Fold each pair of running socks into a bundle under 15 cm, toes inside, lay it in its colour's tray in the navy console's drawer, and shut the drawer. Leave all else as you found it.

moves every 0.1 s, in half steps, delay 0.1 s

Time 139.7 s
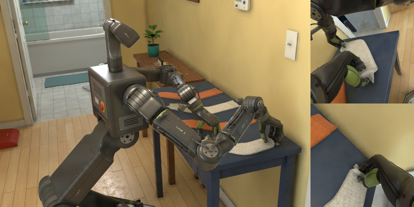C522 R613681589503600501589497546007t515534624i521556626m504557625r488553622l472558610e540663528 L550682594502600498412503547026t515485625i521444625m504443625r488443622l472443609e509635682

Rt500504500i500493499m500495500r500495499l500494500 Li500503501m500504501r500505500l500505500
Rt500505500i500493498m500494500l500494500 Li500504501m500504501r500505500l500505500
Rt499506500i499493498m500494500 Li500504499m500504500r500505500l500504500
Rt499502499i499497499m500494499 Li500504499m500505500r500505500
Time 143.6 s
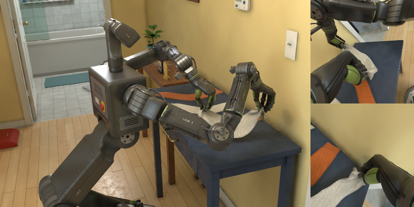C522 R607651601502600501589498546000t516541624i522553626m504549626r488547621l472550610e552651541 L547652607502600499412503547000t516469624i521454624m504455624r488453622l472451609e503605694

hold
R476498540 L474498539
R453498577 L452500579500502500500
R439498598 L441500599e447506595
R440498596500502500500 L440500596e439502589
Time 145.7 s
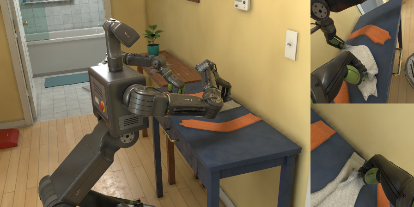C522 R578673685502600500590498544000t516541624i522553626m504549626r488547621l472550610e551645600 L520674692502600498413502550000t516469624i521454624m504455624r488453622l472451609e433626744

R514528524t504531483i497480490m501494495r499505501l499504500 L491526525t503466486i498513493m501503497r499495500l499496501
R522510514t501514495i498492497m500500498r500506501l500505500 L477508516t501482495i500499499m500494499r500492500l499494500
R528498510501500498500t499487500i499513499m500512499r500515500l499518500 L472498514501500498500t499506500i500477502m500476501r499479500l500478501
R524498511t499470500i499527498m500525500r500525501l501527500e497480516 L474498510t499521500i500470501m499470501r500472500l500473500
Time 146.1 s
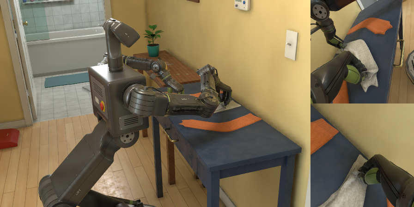C522 R582679692502600501590498544000t516542624i522554627m504551625r487551622l471552610e547646606 L518681699502600499413502550000t516467624i521452625m505452624r487449622l472448610e428628744

R515498505t499465499i499529496m500526499r500521500l500524500e500482509 L484498506t499528501i498472499m500474500
Rt500478499i499519498m500519500r501512500 Lt500517501i499483499m500485500r501486500l501489499
Rt500495500i500504500m500508500r500509499l501506499 L499498497t500504500i500494499m500495500l501494499
Li501499500
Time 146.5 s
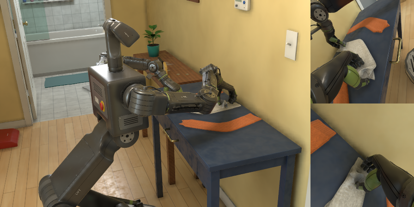C522 R585679694502600501590497544053t515511624i521582624m504577624r487574622l471579610e547643608 L515681701503600499414503550052t515488624i520421625m504422625r487422622l472422610e423627743

Rm500500501
Ri500498501
R500498496t500501500
R501498494 L501496494
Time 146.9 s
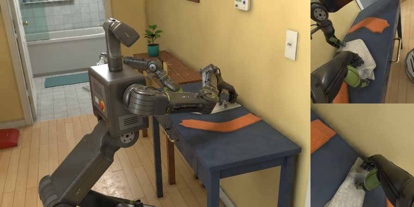C522 R585679694503600501590497544051t515514624i521580625m504579625r487580622l472581609e547643607 L514681701502600499414503550051t515486624i521420625m504420625r488420622l472418609e423627743

hold
hold
hold
R493468495 L501506498
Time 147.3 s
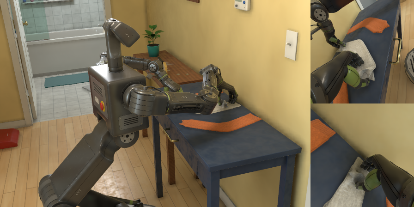C522 R585679693503600501590497544050t515514624i521579626m504579625r487580622l472581609e547644607 L515681700502600499414503550051t515486624i521420625m504420625r488420622l472418609e424627743

R489438491 L501514498
R488428484 L499512497
R492438474r500499500 L499506497t500495500i500505500m500505500r500505500l500505500
R506460452 L500506496
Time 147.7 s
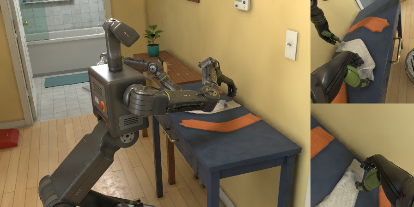C522 R583667690503600501590497544050t515514624i521579626m504579625r487580622l472581609e550639605 L515682700503600499414503550049t515486624i521421625m504421625r488421622l472419609e424628743

R521482428500498500500t500501500 L502506496t500495500r500505500l500505500
R531498411499496502500e533512416 L502506495t500496500i500504500m500504500r500506500l500505500
R534502403499496502500 L504506495t500496500i500504500m500504500r500506500l500505500
R534502403500496500500 L504504495i500504501m500504501r500506500l500505500
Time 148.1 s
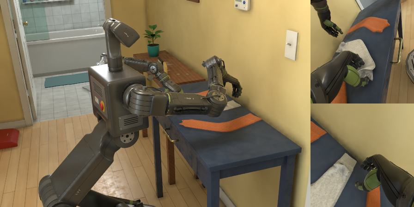C522 R588665675503600501589497545050t515514624i521579626m504579625r487579622l472581609e555641594 L516683699504600498414504550040t515481624i521426625m504426624r488427622l472425609e425628743

R534504403500496500500t500501500i500499500m500499500l500499500 L504504495t500496500i500503501m500503501r500506500l500505500
R536504404500496500500 L505506493i500503501m500503501r500506500l500505500
R534504404t500501500r500499500 L505506493t500497500i500504500m500504500r500506500l500505500
R534502404499496502500 L505506493t500496500i500504500m500504501r500506500l500505500
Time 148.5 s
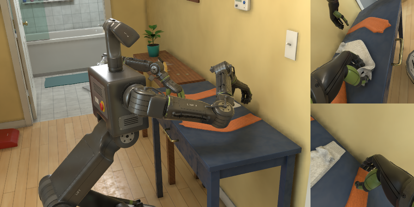C522 R595666655503600501588497548048t515515624i521578626m504578625r487579622l472581609e558644574 L517682699503600498414504550030t515477624i521432625m504433624r488435622l472431609e426629743

R537504402t500501500i500499500m500499500e498498411 L505506493i500504500m500503501r500506500l500505500
R537504402500496500500 L505506493t500496500i500503500m500503501r500506500l500505500
R534504404500496500500t500501500i500499500r500499500l500499500 L504506495t500496500i500502501m500503501r500506500l500505500
R534502403 L504506495t500496500i500502501m500503501r500506499l500505500
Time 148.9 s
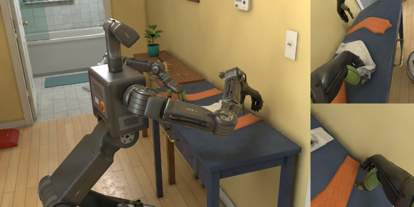C522 R604667631503600501586497551047t515516624i521577626m504578625r487578622l472580609e557645551 L519683698503600499414504550018t515473624i521440624m504440624r488443622l472438609e429629743

R534504403500496500500 L504506495t500495500i500502501m500503501r500506499l500505500e511496500
R534504403 L502506496t500495500i500502501m500503501r500506500l500505500e511492500
R534504403500496500500t500501500i500499500m500499500 Lt500495500i500502501m500503501r500505500l500505500e504500500
R532504403499496502500 Lt500495500i500502501m500503501r500505500l500506500
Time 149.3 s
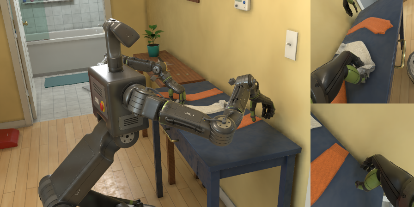C522 R610668613503600501585497553046t515516624i521577626m504578625r487578622l472580609e553644539 L520683697503600499414504550009t515469624i521445625m504445624r488449622l472444609e430628744

R531500411 Lt500494500i500503501m500503501l501506500
R518502445500498500500 Lt500494500i500504501m500504501l501505500
Lt500493500i500505500m500504501
Lt500491499i500506498m500505500
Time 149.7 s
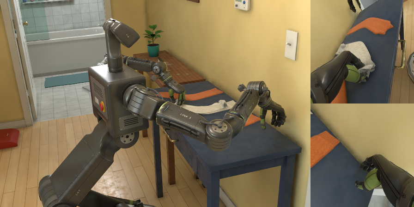C522 R615669598502600501584497555045t515517624i521576626m504577625r487578622l472580609e549643528 L520682697503600499414504550003t514466626i521448626m504449626r488453622l473451609e430628744

Lt501487497i500507498m500503499
Lt504468487i498516493m501508496
Lt506453475i497524488m501512493
Lt507450470i495526486m501514492
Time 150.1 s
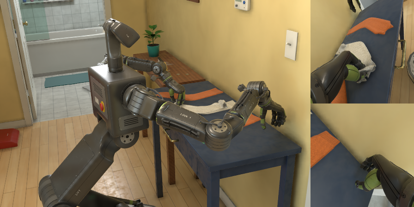C522 R615669598502600501584497555045t515517624i521576626m504577625r487578622l472580609e549643528 L520682697503600499414504550000t516465626i525450626m505450626r488453622l473451609e430628744

hold
hold
R499498502 L496508500i496528485
hold
R499498502
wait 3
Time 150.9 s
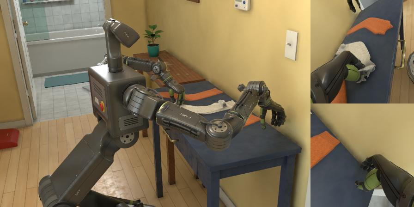C522 R615669598502600501584497555045t515517624i521576626m504577625r487578622l472580609e549643528 L520682697503600499414503550000t514464625i521449626m504450625r488453622l473451609e430628744

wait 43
L500486500499494502500
L506462501499486502500
L521436498500480500500m501515492
L530418496500476500500
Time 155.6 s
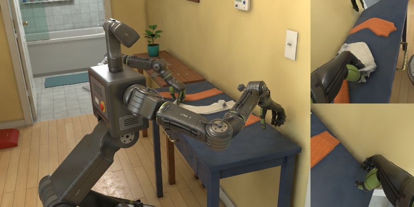C522 R616669599502600501584498555045t515517624i521576626m504577625r487578622l472580609e549643528 L522675697503600499409503542000t514464625i521449626m504449626r488453622l473451609e432626744

L542414494500474500500e545464498
L553418495500472500500t508451471
L562428494500472500500
L570436494500474500500
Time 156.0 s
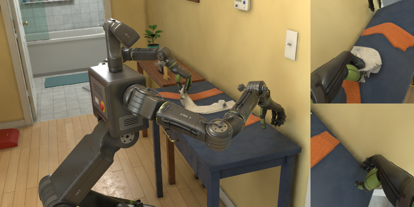C522 R615669599502600501584497555045t515517624i521576626m504577625r487578622l472580609e549643528 L532660696503600499403503526000t514464625i521449626m504449626r488453622l473451609e440621743

L578450493502474501500
L585462492502472501500
L589480491500472500500
L591496492501474498500e579484465
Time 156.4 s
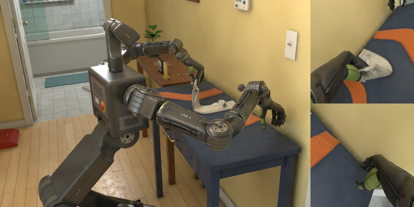C522 R616669599502600501584497555045t515517624i521576626m504577625r487578622l472580609e549643528 L549650694502600500400502505000t513464625i521449626m504449626r488453622l473451609e458615739

L586516492501474498500
L584530493501472498500
L574550496501472498500
L565566496503472499500
